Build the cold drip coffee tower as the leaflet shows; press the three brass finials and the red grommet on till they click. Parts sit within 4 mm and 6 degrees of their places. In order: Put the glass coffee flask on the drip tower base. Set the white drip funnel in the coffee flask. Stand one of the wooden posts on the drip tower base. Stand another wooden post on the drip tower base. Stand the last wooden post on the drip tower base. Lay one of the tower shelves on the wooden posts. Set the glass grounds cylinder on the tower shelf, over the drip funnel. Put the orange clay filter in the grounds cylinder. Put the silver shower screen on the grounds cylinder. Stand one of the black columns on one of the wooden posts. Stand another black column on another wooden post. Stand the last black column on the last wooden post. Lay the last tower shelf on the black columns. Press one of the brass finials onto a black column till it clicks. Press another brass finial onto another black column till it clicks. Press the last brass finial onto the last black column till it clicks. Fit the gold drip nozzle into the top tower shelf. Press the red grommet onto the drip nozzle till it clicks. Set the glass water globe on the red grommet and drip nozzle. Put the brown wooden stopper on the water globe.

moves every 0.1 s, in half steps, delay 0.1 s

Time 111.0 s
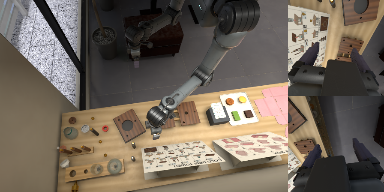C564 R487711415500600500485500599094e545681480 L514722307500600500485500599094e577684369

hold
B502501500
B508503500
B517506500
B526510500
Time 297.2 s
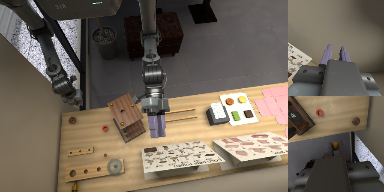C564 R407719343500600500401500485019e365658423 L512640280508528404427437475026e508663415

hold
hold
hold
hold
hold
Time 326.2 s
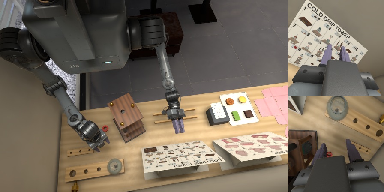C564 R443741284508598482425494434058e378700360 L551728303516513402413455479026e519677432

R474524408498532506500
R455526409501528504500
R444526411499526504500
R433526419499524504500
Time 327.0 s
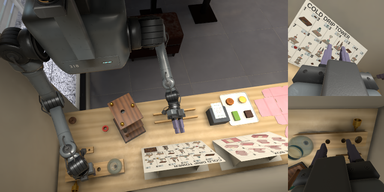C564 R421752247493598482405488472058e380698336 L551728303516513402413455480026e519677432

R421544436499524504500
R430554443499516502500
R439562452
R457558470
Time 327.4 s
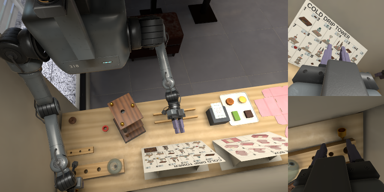C564 R404762233487598483402485487058e379695326 L551728303516513402413455480026e519677432

R477548487
R493528496
hold
hold
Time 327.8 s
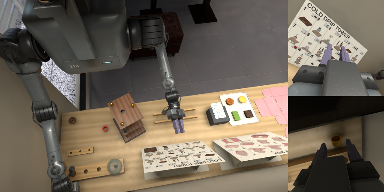C564 R398772229487598483402485488058e378693321 L551728303516513402413455480026e519677432

hold
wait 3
R502502501
hold
hold
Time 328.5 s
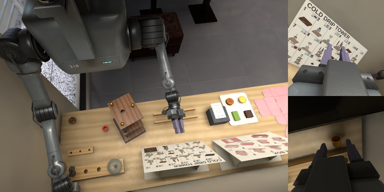C564 R398772229487598483402485488058e378693321 L551728303516513402413455480026e519677432

hold
R496516499502502501500
R492534498504504501500
R492546498504504501500
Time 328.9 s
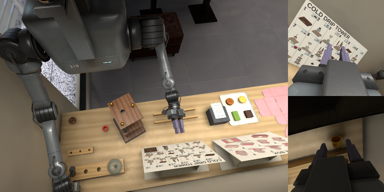C564 R398775229487598484402485488058e379693320 L551728303516513402413455480026e519677432

R492550498
R492544500
R494532500
R498518499
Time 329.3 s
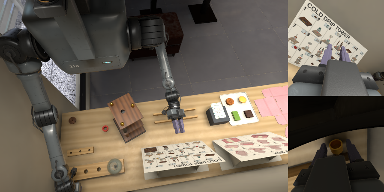C564 R396785229486598486402484490058e382690315 L551728303516513402413455479026e519677432

hold
hold
R499500502500500500470
hold
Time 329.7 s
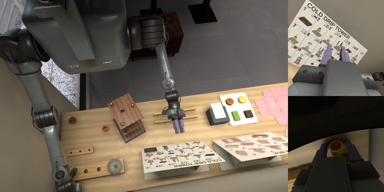C564 R396786229486598486402484490058e383689313 L551728303516513402413455480026e519677432

hold
hold
hold
hold
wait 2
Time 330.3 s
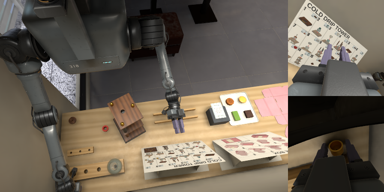C564 R396786229486598486402484490047e383689314 L551728303516513402413455480026e519677432

hold
hold
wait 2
R501474498
R501446498
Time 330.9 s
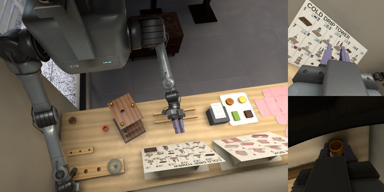C564 R396786229486598485402484490040e383689313 L551728303516513402413455480026e519677432

R497420501
R498406506
R499400518
R496402532
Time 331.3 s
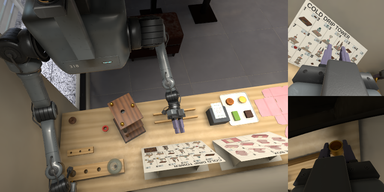C564 R396767230486598485402485490040e378693321 L551728303516513402413455480026e519677432

R494410548
R493420563
R493434577
R492446587
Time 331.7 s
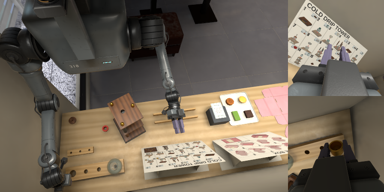C564 R395748241486598485402485490040e375697334 L551728303516513402413455480026e520677432

R490458595
R488470599
R490476601e486502592
R490476601e486496592
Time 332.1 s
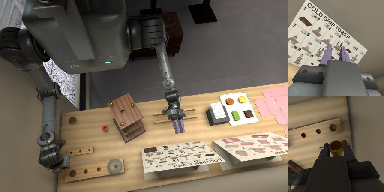C564 R392740262486598485402484490040e372700352 L551728303516513402413455480026e520677432

R490476601e482488593
R490478600
R492482586
R494486567
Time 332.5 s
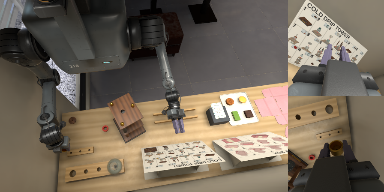C564 R391734284486598485402484490040e367697373 L551728303516513402413455480026e520677432

R495492536
R498496512
L501500498
hold
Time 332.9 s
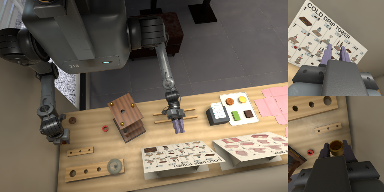C564 R390733291486598485402484490040e364695381 L551728303516513402413455480026e519677432

hold
B497503500
B491508500
B484513500
R503502505 B478519500
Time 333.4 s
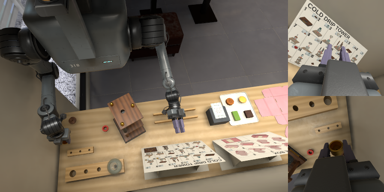C564 R391733292486598485402484490040e366695383 L552728304516513402413455480026e521677434

B473524500
B467529501
B462533501
B458536500
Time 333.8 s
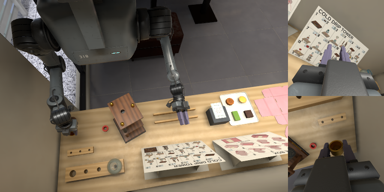C564 R399733305486598485402484489040e374695396 L560728317517513402413455479026e529677447

B455539500
B452542500
B450544500
B449545500
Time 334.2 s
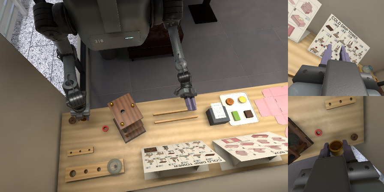C564 R413733327486598485402484489040e388695418 L574728339517513402413455479026e543677469

B448546500
B448545501
B448545501
B450543500
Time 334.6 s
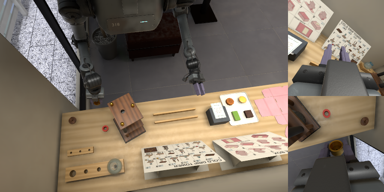C564 R430733353486598485402484489040e404695444 L591728365517513402413455479026e559677495

B453541500
B456538500
B460535500
B465531500
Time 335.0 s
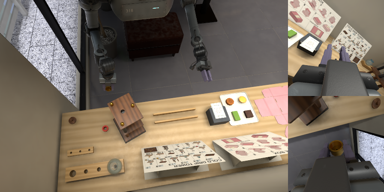C564 R445733377486598485402484489040e419695467 L606728389517513402413455479026e574677519

B470527500
B474522500
B480517500
B487512500
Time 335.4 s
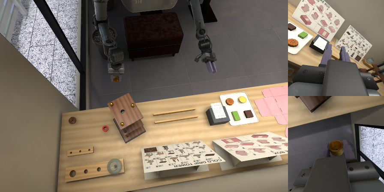C564 R455733392486598485402484489040e429695483 L616728405517513402413456479026e584677534

B493506500
hold
hold
hold
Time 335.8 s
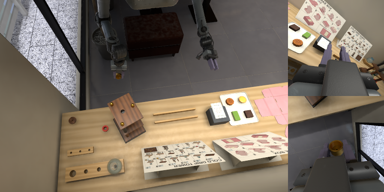C564 R458733397486598485402484489040e431695487 L619728409517513402413455479026e587677538

hold
hold
hold
hold
